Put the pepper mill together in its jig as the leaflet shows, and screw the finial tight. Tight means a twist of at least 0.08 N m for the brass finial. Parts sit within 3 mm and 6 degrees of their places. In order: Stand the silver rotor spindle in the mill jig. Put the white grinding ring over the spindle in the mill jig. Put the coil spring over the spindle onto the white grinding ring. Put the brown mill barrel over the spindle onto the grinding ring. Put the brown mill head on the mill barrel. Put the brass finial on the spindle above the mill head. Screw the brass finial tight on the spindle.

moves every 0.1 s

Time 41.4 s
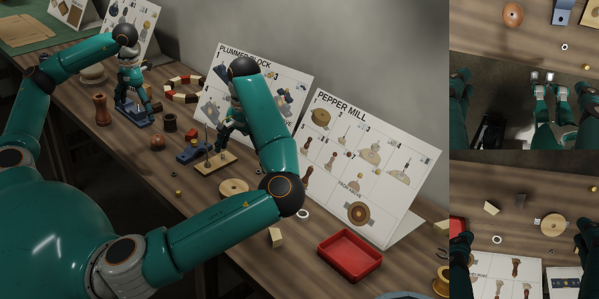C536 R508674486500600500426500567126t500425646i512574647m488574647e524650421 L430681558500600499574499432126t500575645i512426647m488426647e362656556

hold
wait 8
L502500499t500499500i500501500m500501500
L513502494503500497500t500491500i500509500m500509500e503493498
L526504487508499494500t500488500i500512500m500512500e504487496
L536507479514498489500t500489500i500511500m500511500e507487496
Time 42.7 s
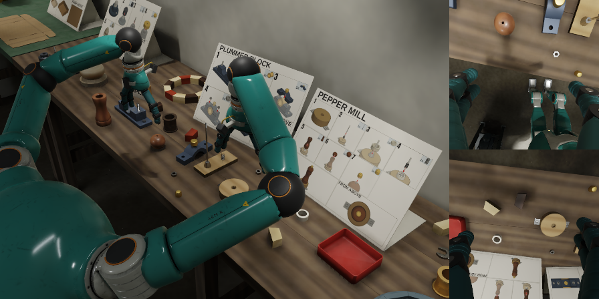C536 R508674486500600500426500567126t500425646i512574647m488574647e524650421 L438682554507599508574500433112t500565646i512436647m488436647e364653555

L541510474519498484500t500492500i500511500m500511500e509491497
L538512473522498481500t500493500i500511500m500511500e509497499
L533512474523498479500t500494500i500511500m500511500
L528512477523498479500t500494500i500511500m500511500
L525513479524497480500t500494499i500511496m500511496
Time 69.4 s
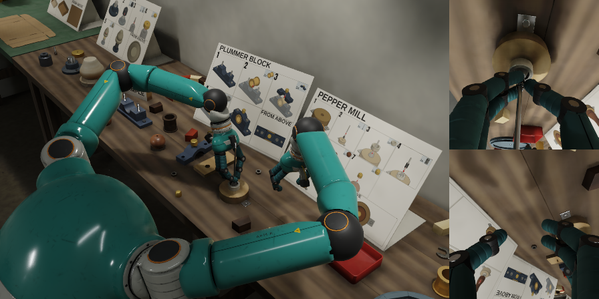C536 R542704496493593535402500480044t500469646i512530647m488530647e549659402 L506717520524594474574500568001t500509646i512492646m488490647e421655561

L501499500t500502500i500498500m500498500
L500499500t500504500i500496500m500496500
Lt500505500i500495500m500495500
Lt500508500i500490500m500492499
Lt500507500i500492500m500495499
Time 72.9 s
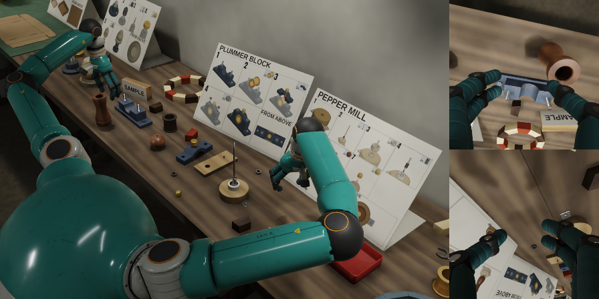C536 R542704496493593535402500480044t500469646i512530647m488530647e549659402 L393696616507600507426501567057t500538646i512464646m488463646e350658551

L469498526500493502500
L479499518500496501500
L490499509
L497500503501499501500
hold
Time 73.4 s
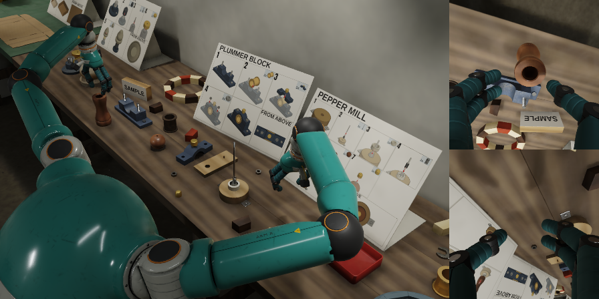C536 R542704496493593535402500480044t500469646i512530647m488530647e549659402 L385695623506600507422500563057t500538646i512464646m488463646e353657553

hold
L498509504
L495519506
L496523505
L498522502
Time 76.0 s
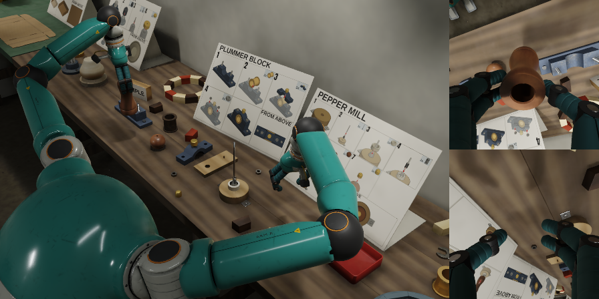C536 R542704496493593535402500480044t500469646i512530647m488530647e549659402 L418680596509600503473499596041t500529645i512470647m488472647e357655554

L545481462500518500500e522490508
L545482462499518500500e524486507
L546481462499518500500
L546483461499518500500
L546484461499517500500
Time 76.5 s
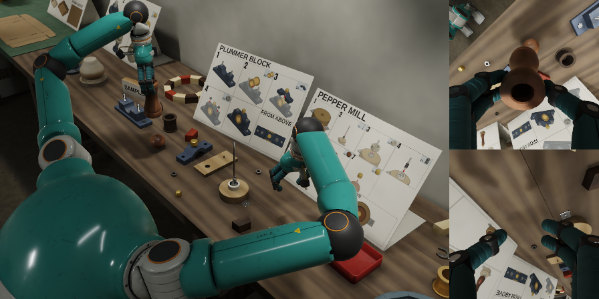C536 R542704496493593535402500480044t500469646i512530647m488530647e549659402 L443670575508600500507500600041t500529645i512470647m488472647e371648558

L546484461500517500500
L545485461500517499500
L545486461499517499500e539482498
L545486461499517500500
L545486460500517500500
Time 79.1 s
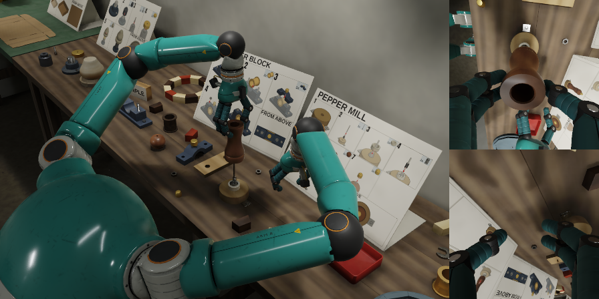C536 R542704496492593535402500480044t500469646i512530647m488530647e549659402 L506677518505600493574501567041t500529645i512470647m488471647e434638547

L500544500
L500540500
L500531500
L500519500
hold
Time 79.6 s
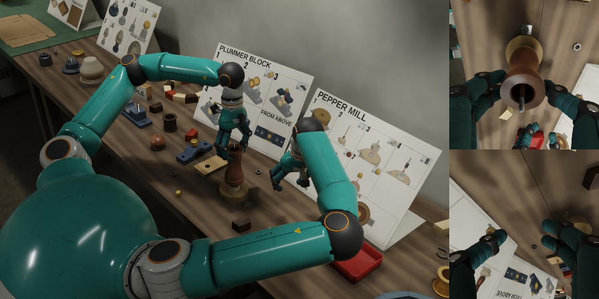C536 R542704496492593535402500480044t500469646i512530647m488530647e549659402 L506695518505600493574501567041t500529645i512470647m488472647e433646552

hold
hold
hold
L500503500
L499506500500500501500
L499509500
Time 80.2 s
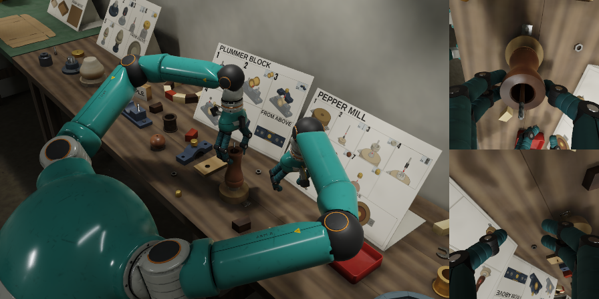C536 R542704496493593535402500480044t500469646i512530647m488530647e549659402 L505697519505600493574501567041t500529645i512470647m488472647e433646552

L500510500
L500510500
L500509500
L500505500
hold
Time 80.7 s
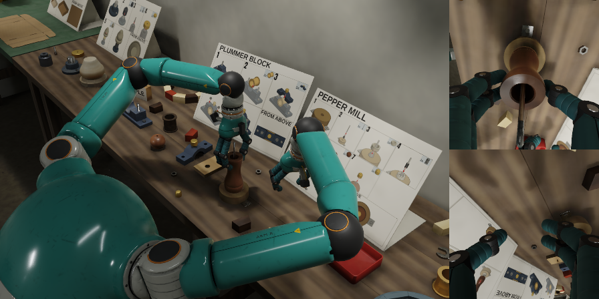C536 R542704496492593535402500480044t500469646i512530647m488530647e549659402 L505702519505600493574501567041t500529645i512470647m488472647e434648553

hold
Lt500491498i500509498m500508498
L500499500t500497499i500503499m500503499
L500498500t500501500i500499500m500499500
L500498500t500502500i500498500m500498500
Lt500503500i500496500m500496500
Lt500504500i500496500m500496500
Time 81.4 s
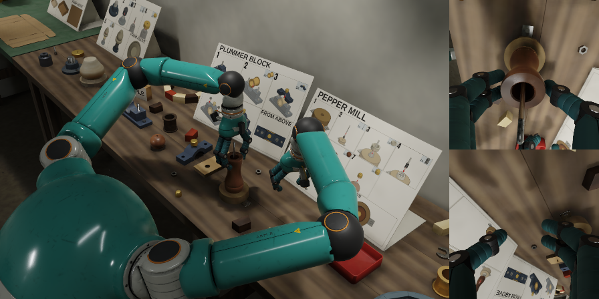C536 R542704496493593535402500480044t500469646i512530647m488530647e549659402 L505701518505600493574501567047t500533646i512467647m488468647e434648553

Lt500509500i500491500m500491500
Lt500507500i500494500m500493500
hold
hold
L500491500501500500500
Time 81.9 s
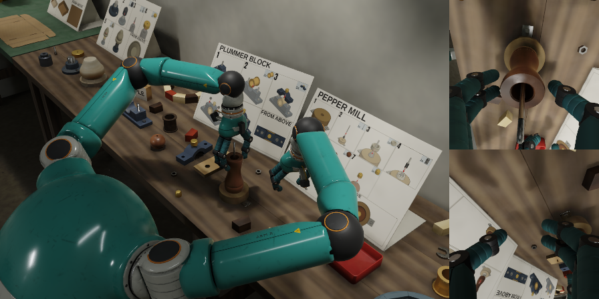C536 R542704496492593535402500480044t500469646i512530647m488530647e549659402 L505701519505600493574501567061t500540646i512461647m488461647e434648553

L500478500501500499500
L500464500
L499454500t500501500m500499500
L498457502500499500500i500499500
L495468505500498499500t500501500
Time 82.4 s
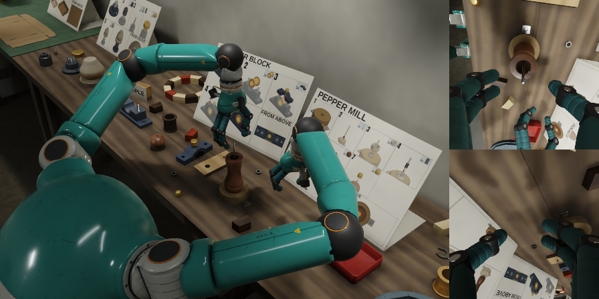C536 R542704496493593535402500480044t500469646i512530647m488530647e549659402 L505680519506600494574500568062t500540646i512461647m488461646e433641549

L486488514499495499500e481493506
L474506526498493498500
L465518535498492498500
L461523538498491497500
L460524538498491497500
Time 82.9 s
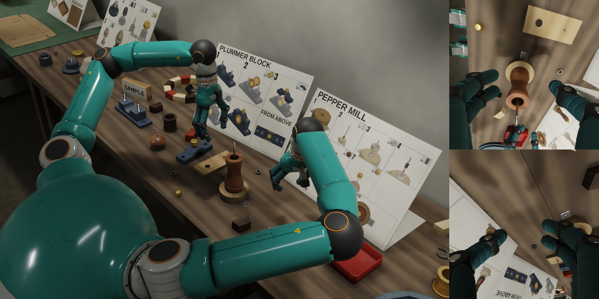C536 R542704497492593535402500480044t500469646i512530647m488530647e549659402 L489686535512599491563499577063t500541646i512460647m488461646e414643559

L460524538498492498500
L460524539498492498500
L459523539498492498500e446514504
L459522539498493498500e448509498
L459521538499493498500e451510495
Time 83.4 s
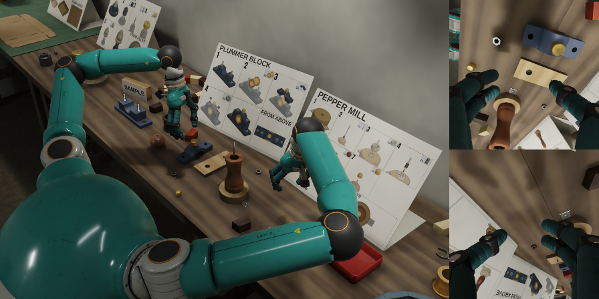C536 R542704496492593535402500480044t500469646i512530647m488530647e549659402 L467699557518598489551500586063t500541646i512460647m488461646e384651563

L458521539499493498500
L459521539499493498500
L461520537499494498500
L463519535499495498500
L470516529499495499500
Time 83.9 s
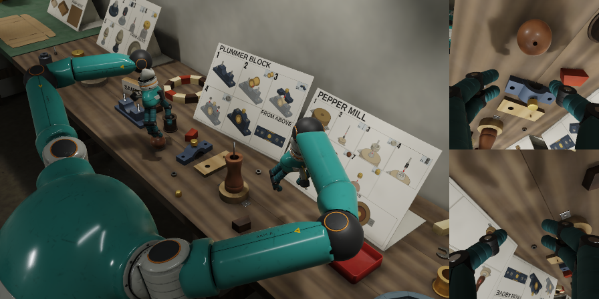C536 R542704496492593535402500480044t500469646i512530647m488530647e549659402 L445710578523597490541500591063t500541646i512460647m488461646e362656558

L477513521
L487508512500498500500
L495503505
hold
hold
L500502500
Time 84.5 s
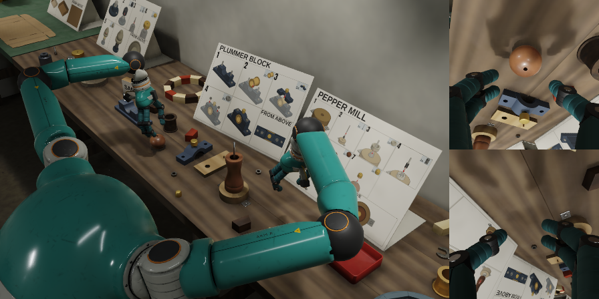C536 R542704496492593535402500480044t500469646i512530647m488530647e549659402 L441713583524597490539500592063t500541646i512460647m488461646e359657556

L500510501
L499519503
L499523502
L499522501
L500519500
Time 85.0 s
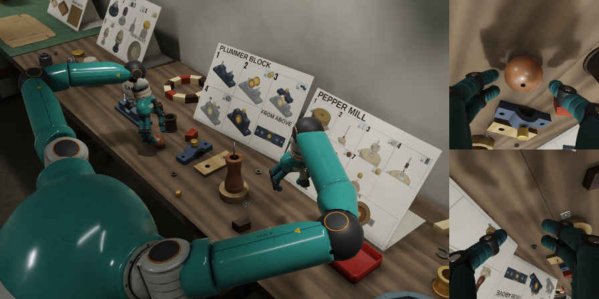C536 R542704496493593535402500480044t500469646i512530647m488530647e549659402 L440722584524597490539500592063t500541646i512460647m488461646e359658556

L500515500t500496500i500504500m500504500
L500509500t500495500i500505500m500505500
Lt500495500i500505500m500505500
L500501500t500495500i500505500m500505500
L500501500t500495500i500505500m500505500
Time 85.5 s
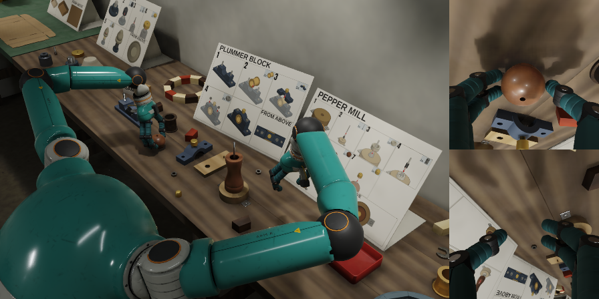C536 R542704496493593535402500480044t500469646i512530647m488530647e549659402 L440727584524597490539500592053t500535646i512465647m488466647e359659557

Lt500495500i500505500m500505500
Lt500500499i500505500m500499500
Lt500497500i500502500m500502500
Lt500493498i500504499m500505499
L501498499500501499500t500488497i500507498m500509498
L504488496500503499500t500488497i500508498m500509498
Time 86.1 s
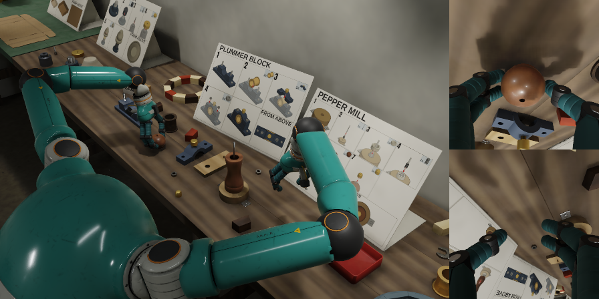C536 R542704496492593535402500480044t500469646i512530647m488530647e549659402 L440726583524596490540500592047t500533645i512468646m488467646e359659557

L509475491500505500500t500488498m500510499
L519466481500508501500t500489498m500510498
L529461472500511500500
L534460467500511500500i500508499
L536461465500510500500e530490509
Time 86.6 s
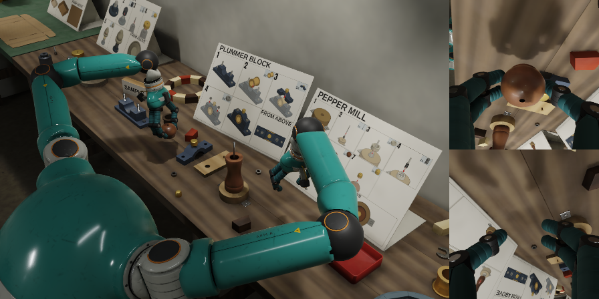C536 R542704496493593535402500480044t500469646i512530647m488530647e549659402 L454706569522597486555500584047t500532645i512469646m488467646e366657560

L536464465500509500500e534487508
L537464464500509500500e538487507
L538466463500509500500
L539468463500508500500
L540469462499507500500
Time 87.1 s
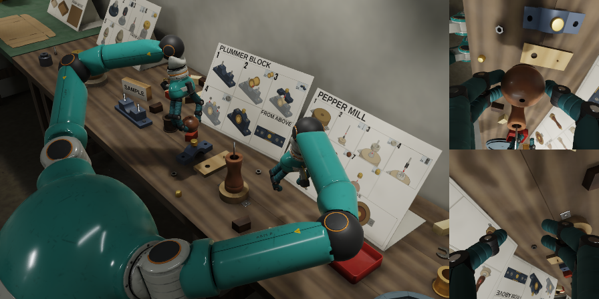C536 R542704496493593535402500480044t500469646i512530647m488530647e549660402 L475687549519597483567499574047t500532645i512469647m488467646e388650563

L541471461499507500500
L542474460500507500500e549484492
L542478460500507499500e548482487
L541483460500506499500
L538489463500504500500
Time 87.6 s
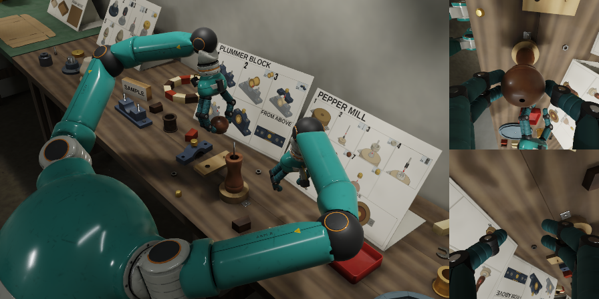C536 R542704496493593535402500480044t500469646i512530647m488530647e549659402 L497675526517597481576500565047t500532645i512469647m488467646e415641557

L531494470499503500500
L522499480499502499500
L511500490500501499500
hold
hold
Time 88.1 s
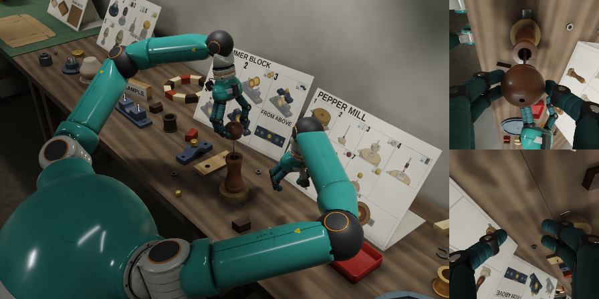C536 R542704496493593535402500480044t500469646i512530647m488530647e549659402 L505674519516597480578500563047t500532645i512469647m488467646e426640552

hold
L500500500
hold
L501504500499500500500
L502511499498500501500
L502516499
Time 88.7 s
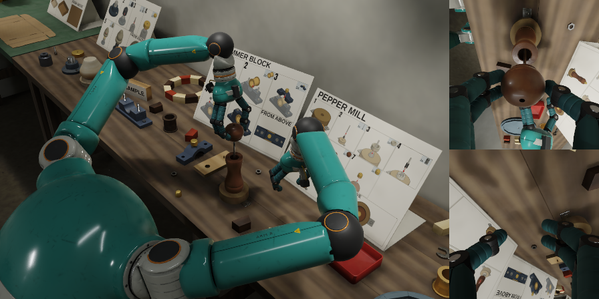C536 R542704496493593535402500480044t500469646i512530647m488530647e549659402 L505677518516596479577501563047t500532645i512469647m488467646e427641553

L501517500
L500521501
L500529500
L500529500
L500522500
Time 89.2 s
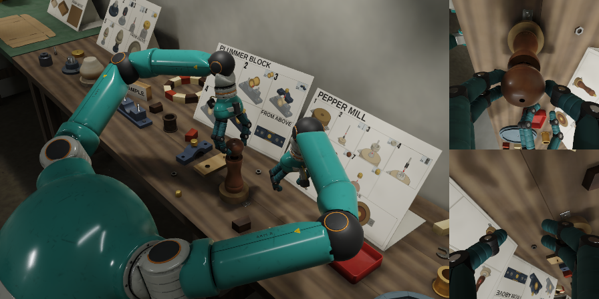C536 R542704496492593535402500480044t500469646i512530647m488530647e549659402 L505690518515596479578502563047t500532645i512469647m488467646e426646556

L500513500
Le499499500
hold
hold
Lt500492499i500506499m500507499
L500500500t500497500i500502500m500502500
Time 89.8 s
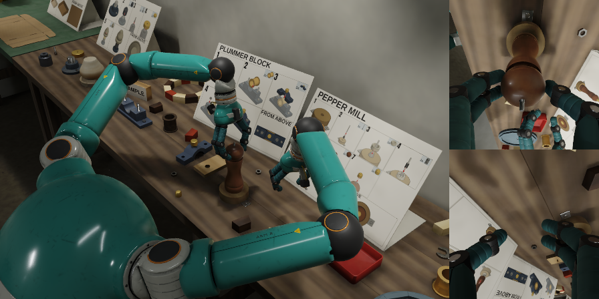C536 R542704496493593535402500480044t500469646i512530647m488530647e549659402 L505693519516596479578502563048t500533645i512469647m488467647e426647556

L500499500t500501500i500499500m500499500
Lt500502500i500498500m500498500
Lt500503500i500497500m500497500
Lt500504500i500496500m500496500
Lt500507500i500492500m500493500
Lm500495500
hold
